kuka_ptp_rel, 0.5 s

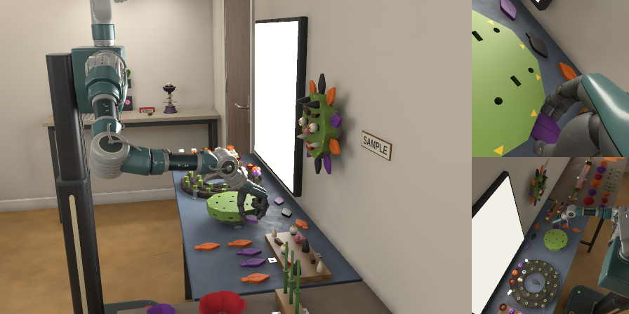R joints 1 57 -14 95 61 -46 -9, 490 -353 60, -1 0 -100, 95 32 0, 32, tips 14 22 124, 24 69 125, 6 69 125, -10 43 56, -22 42 51. Torso joints 802. Base. Camera 217 -1596 626, 17 94 -28, 98 -18 -1

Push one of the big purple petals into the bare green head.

PTP_REL {A1 0.06, A2 0.02, A3 -0.02, A4 -0.04, A5 0.07, A6 -0.03, A7 -0.03}
GRIP(41.9)
SET_thumb({thumb_x -0.7, thumb_y -10.7, thumb_z 0.7})
SET_index({index_x 0.6, index_y 9.4, index_z 0.5})
SET_middle({middle_x -0.1, middle_y 10.7, middle_z 0.9})
SET_ring({ring_x 0.1, ring_y -0.1, ring_z 1.6})
SET_little({little_x -0.5, little_y 0.3, little_z 1.0})
